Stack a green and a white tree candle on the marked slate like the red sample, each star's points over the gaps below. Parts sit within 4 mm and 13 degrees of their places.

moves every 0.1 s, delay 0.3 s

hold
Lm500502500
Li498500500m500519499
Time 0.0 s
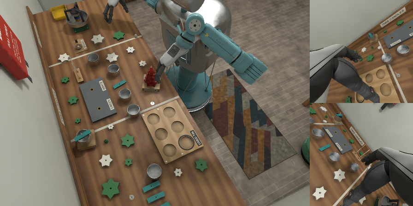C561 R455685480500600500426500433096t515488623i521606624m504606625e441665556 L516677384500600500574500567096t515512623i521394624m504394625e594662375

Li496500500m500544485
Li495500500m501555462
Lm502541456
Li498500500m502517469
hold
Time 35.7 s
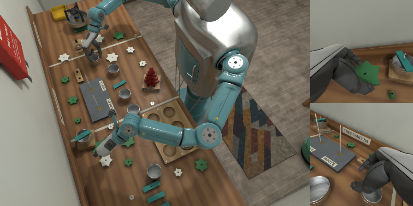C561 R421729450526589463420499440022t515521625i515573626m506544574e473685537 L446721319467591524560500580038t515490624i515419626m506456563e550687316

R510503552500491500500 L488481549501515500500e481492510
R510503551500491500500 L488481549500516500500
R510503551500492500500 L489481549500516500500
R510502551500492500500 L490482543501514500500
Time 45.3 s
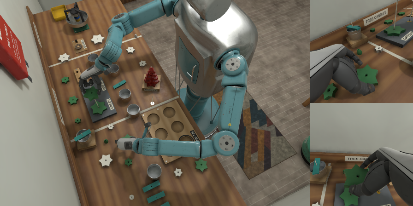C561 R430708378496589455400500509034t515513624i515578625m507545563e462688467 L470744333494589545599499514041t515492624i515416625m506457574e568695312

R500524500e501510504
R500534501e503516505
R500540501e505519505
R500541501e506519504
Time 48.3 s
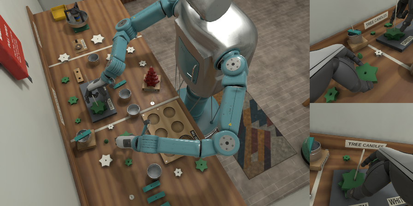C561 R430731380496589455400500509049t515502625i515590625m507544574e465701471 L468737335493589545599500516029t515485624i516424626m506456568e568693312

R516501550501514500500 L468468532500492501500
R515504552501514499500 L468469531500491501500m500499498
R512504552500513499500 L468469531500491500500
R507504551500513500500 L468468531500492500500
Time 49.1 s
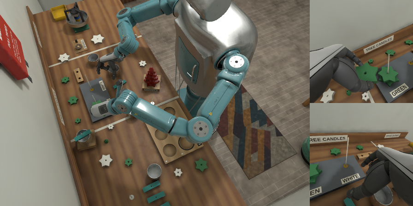C561 R439726419481589458409500541049t515502625i515590625m507544574e464704497 L442710359483589542593500538030t515485624i516425625m506455563e542683321

R490504552500515500500e509496536 L497497503
R491503551501515500500e510494535
R491503551501515500500e512492534
R490503552500515500500e514490535
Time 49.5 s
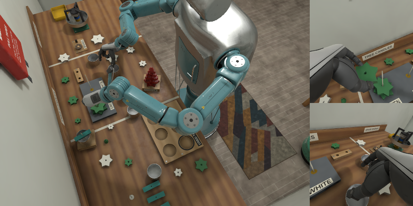C561 R436728441473589463421501561049t515502625i515590625m507544574e466703511 L436704365481589541590500543030t515485624i516425625m506455563e533678327

R490504552500515500500e515488534
R490503552501516500500e515486532
R490503551501516500500
R490503551500515500500
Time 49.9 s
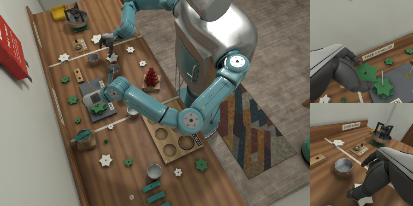C561 R431729463466589470436501577049t515502625i515590625m507544574e471700527 L436704365481589541590500543030t515485624i516425625m506455563e533678327

R490503552500515500500
R490502552500515500500
R491502549500514500500
R492502539501511500500
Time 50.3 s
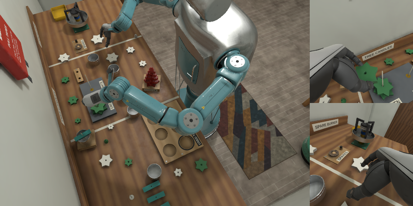C561 R427731485460589479454500589049t515502625i515590625m507544574e478693540 L436704365481589541590500543030t515485624i516425625m506455563e533678327

R495502527501508500500
R497501513
R499500504500502500500
hold
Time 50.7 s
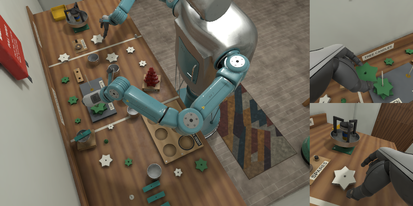C561 R423732504457589487471500596049t515502625i515590625m507544574e485685549 L436704365481589541590500543030t515485624i516425625m506455563e533678327

R500500500
hold
R496503499 L499501503
R488507496 L496503508
R482511494 L493505514
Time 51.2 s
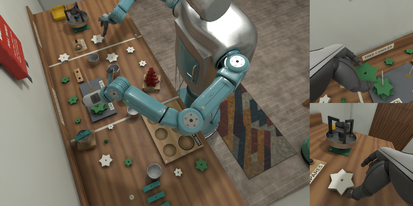C561 R423732506456589488474500597049t515502625i515590625m507544574e486684550 L436704365481589541590500543030t515485624i516425625m506455563e533678327

R479514494 L491505518
R481516495e491511488 L491504520500499500500
R487518496 L492504517
R493518498 L494504513
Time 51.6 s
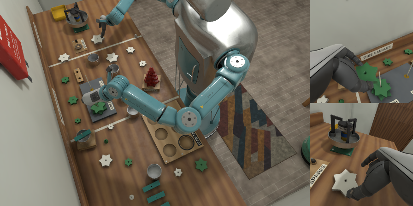C561 R418734505457589488474500597049t515502625i515590625m507544574e484688547 L434705368481589541590500543030t515485624i516425625m506455563e531679329

R498518499 L496504508
R500515500 L498505503
R500511500 L500507501
R500506500 L500510500e501502499
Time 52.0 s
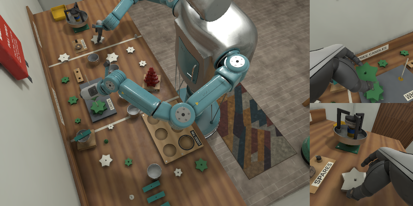C561 R412742503457589488474500597049t515502625i515590625m507544574e481692543 L431707375480589541590500544030t515485624i516425625m506455563e527680333

R500503500 L500512500
L500517500
L500526500
L500533500
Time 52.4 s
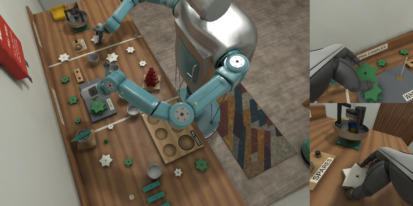C561 R412747503456589488474500597049t515502625i515590625m507544574e481694543 L430710376480589541590500544030t515485624i516425625m506455563e526681334

L500535500
L500535500
L500535500e503514503
L500529500
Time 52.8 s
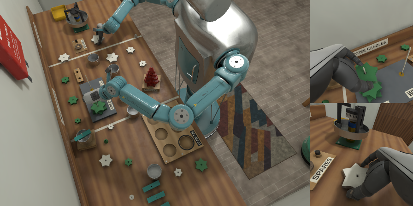C561 R412747503456589488474500597049t515502625i515590625m507544574e481694543 L430720376480589541590500544030t515485624i516425625m506455563e527686334

L500518500
L500509500
hold
hold
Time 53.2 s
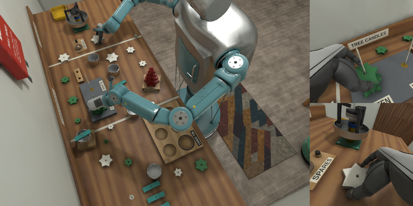C561 R412747503456589488474500597049t515502625i515590625m507544574e481694543 L430734376480589541590500544030t515485624i516425625m506455563e528692336

hold
Rt500504500i500495500 Lt500494499i500505499
Lt500499500i500501500
Rt500504500i500495500 Lt500501500i500499500
Rt500504500i500495500 Lt500502500i500499500
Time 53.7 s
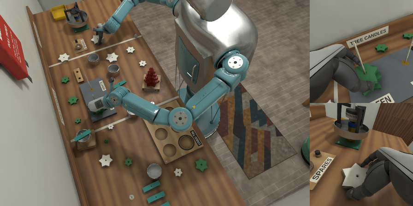C561 R412747503456589488474500597049t515503625i515590625m507544574e481694543 L430736376480589541590500544030t515485624i516425625m506455563e528693336

Rt500504500i500495500 Lt500502500i500498500
Rt500504500i500495500 Lt500503500i500498500
Rt500499500i500499500 Lt500507500i500491500m500501504
Rt500503500i500496500 Lt500505500i500492500m500500506
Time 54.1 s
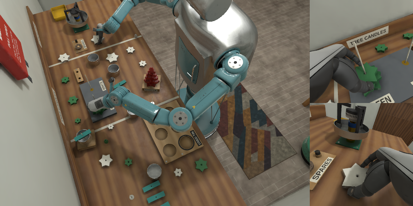C561 R412747503456589488474500597041t515508625i515583625m507544574e481694543 L430736376480589541590500544033t515487624i515423625m506455563e528693336

Rt501508500i501492500m500500497 Lm500500506
Rt501511499i501490499 Lm500500506
R500495500m500500497 L501496500m500501505
R500485500t500511499i501489499m500500497 L501488499
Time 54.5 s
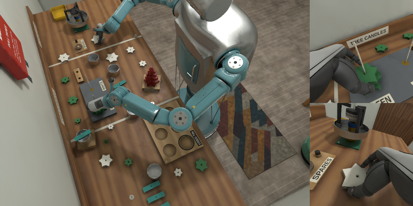C561 R412747503456589488474500597039t515508625i515582625m507544574e481694543 L430736376480589541590500544042t515493624i515415625m506456568e528693336

R501475495500499500500m500500497 L503476495m500500502
R502470485500497500500m500500497 L508466488
R504471472500494500500m500500497 L516468481500503500500
R506476460500490500500 L525481477500508500500
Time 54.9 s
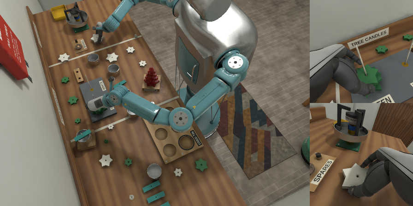C561 R412743503456589488474500597038t515510624i515581625m507544569e481693543 L430733376480589541590500544043t515493624i515414625m506457573e529692335

R507479452500488500500t501511500m500500497 L534494474500514500500e532494470
R507480450500488500500e482507474 L542501471500517500500
R507480450500488500500e481505472 L546503469500518500500
R507480450500488500500m500501498e482504470 L547504469500518499500
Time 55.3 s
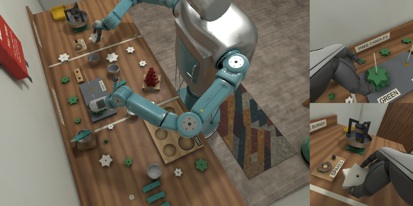C561 R414731490458589484464500593037t515510624i515581625m507544566e478693539 L439722368483589542593500537043t515493624i515414625m506456574e534688328

R507481450500488500500e482504467 L547505469500518499500
R506481450500488500500e482497467 L547505469501519499500
R507481450500487500500e482489468 L547506469501519499500
R507480450500487500500e483484468 L546505470501519500500
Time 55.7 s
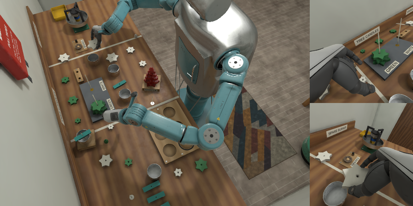C561 R418723468461589477448500585038t515510625i515581625m507544563e470696528 L458723355494590544599501512043t515493624i515414625m506456574e552686315

R507480451500488500500e485486466 L547505470500518500500
R506480450499488500500e487483466 L547505469500518499500
R506481450499488500500e488476468 L547505469500518499500
R507481450499488500500e489467469 L547505470501519499500
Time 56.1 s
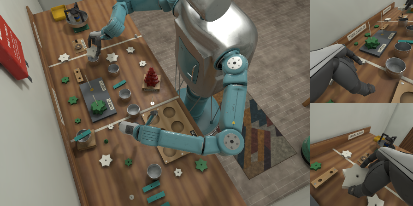C561 R421715447466589470433499575038t515510625i515581625m507545563e463692513 L478725342506589545599501485043t515493624i515414625m506456574e569686310

R506483457500489500500e492471473 L547505470500519499500
R504486468500492500500e496482479 L546505469500518499500
R503492481499495500500 L546505470500518499500
R501496492 L547505470500518499500
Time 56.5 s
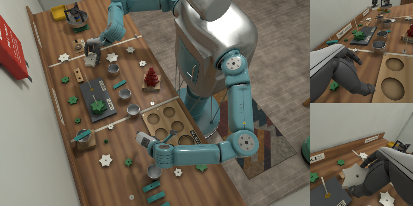C561 R424707426472589465422500562038t515510625i515581625m507545563e457682499 L499727329517589542592501460043t515493624i515414625m506456574e581685308

L547505470500519499500
L547505470500519499500
L547505470500518499500
L548505470500518499500
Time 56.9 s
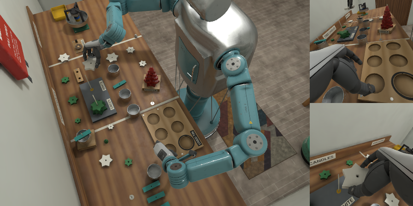C561 R425704419474589463418500557038t515510625i515581625m507545563e456678493 L519729316527589536578501438043t515493624i515414625m506456574e587684308

L542505474499516499500
L532504480499513499500
L519502487500508498500
L508501494
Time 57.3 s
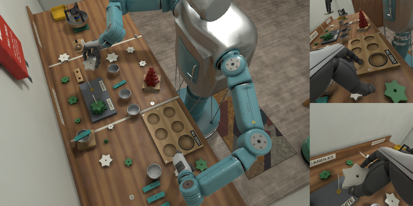C561 R425704419474589462418500557038t515510625i515581625m507545563e456678493 L539731304535589528560501420043t515493624i515414625m506456574e590683308

L502501499499501499500
hold
L500500500500500500500
hold
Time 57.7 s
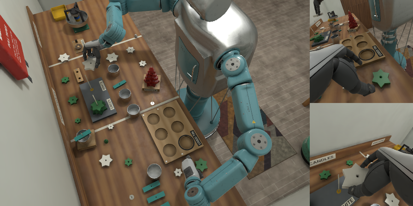C561 R424704419474589462418500557038t515510625i515581625m507545563e456678493 L546731299539589524552501414043t515493624i515414625m506456574e591683308

hold
R497502495 L506505505t500498500i500503500
R493504489 L513511509t500499500i500502500
R489505483 L518514511t500494500i500506500m500500499
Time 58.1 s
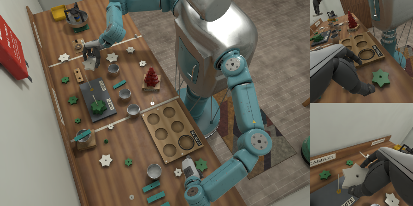C561 R424704419474589462418500557038t515510625i515581625m507545563e456678493 L546731299539589524552500414043t515493624i515414625m506456574e591683308

R486505480 L518515511t500497500i500502500m500500501
R486505481500499500500 L514517509t500497500i500504500m499500500
R489504484 L509518505i500499500m500500501
R493504489 L504518502500500500500
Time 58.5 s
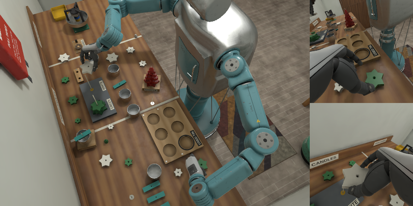C561 R421705413474589463418500557038t515510625i515581625m507545563e456678489 L551736303539589524552500414038t515490624i515418625m506456574e596682309

R496504494 L501517501
R499506498 L500514501t500501500
R500508500 L500509500
R500511500
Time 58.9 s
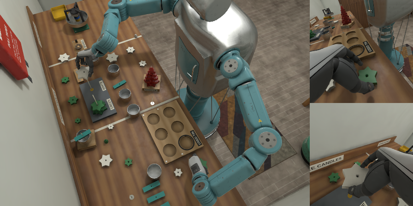C561 R417707407474589463417500556038t515510625i515581625m507545563e457679483 L555743305539589524552500414036t515488624i515418625m506456574e600681309

R500513500e500503501
R500521500 L500500500
R500529501
R500534501
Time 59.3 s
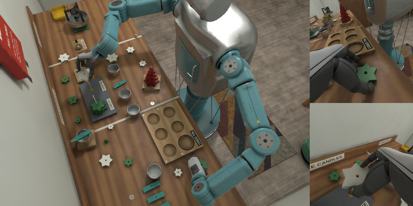C561 R417711407474589462417500556038t515510625i515581625m507545563e457681483 L555747305539589524552500414037t515489624i515418625m506456574e599683309

R499534500
R500534499
R500534500e503513499
R500533500
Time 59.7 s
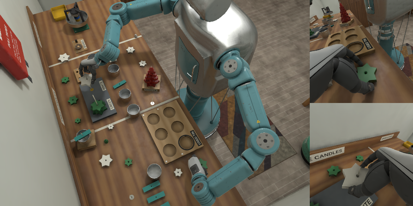C561 R417723407474589462417500557038t515510625i515581625m507545563e458686483 L555747305539589523552500414037t515489624i515418625m506456574e599683309

R500531500t502511499i500489499
R500523500
R500513500
R500505500
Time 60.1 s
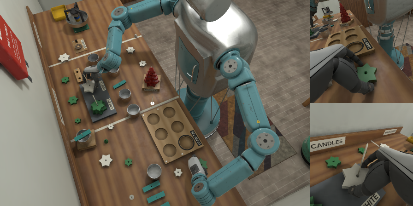C561 R417738407474589462417500556038t515510625i515581625m507545563e459692483 L555747305539589523552500414037t515489624i515418625m506456574e599683309

hold
hold
Rt500508500i501492500 Lt500497500i500503500
Rt500503500i500497500 Lt500495500i500505500
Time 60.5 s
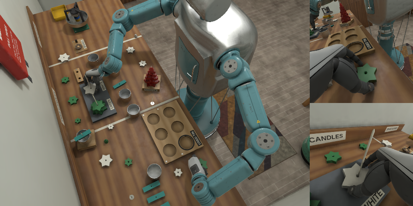C561 R416743407474589462417500556038t517510624i514581625m507545563e460695483 L555747305539589523552500414037t515489624i515418625m506456574e599683309

Rt500499500i500501500 Li500505500
Rt500499500i500501500 Lt500496500i500505500
Rt500498500i500502500 Lt500496500i500505500
Rt500498500i500502500 Lt500496500i500505500
Rt500495500i500507500m500500502 Lt500500499i500501500
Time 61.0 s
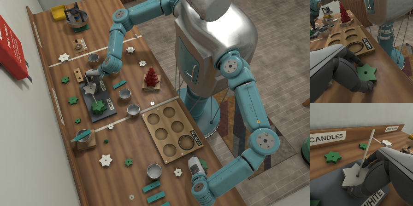C561 R416743407474589462417500556040t516508624i515582625m507545563e460695483 L555747305539589523552500414030t515485624i515423625m506456574e599683309

Rt499494500i500509500m500499506 Lt500496499i500505499m500500499
Rt499496500m500498507 Lt501492499i501508499m500500497
Rm500499507 Lt501489499i501510498
R500499500m500500506 L500498500m500500497
R500493500i501500500 L500490500t501489499i501511498m500500497
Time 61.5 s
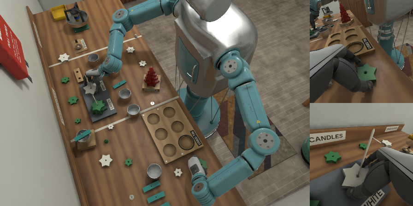C561 R416743407474589462417500556048t516503624i515589625m507544565e460695483 L555747305539589523552500414028t515484624i515425625m506456574e599683309

R501485501 L498480500m500500497
R504475506e495487507 L491474502500497500500m500500497
R508467511e494483513 L481472503500494500500
R512465515500497500500 L468475505500489500500m500500497
